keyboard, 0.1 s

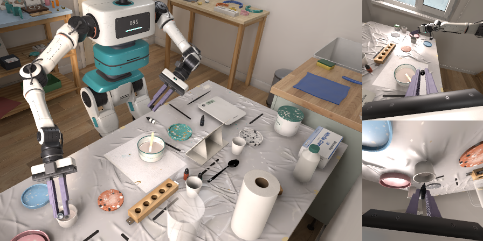R -317 820 570, 31 57 -76, 95 -19 24, 20. L -67 715 1038, -59 57 -57, -80 -35 49, 16. Base. Camera 903, 5 60 80, 100 -8 0

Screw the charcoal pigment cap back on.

R> a4 r1 w1 i4 e5 l6 x2 L> x2
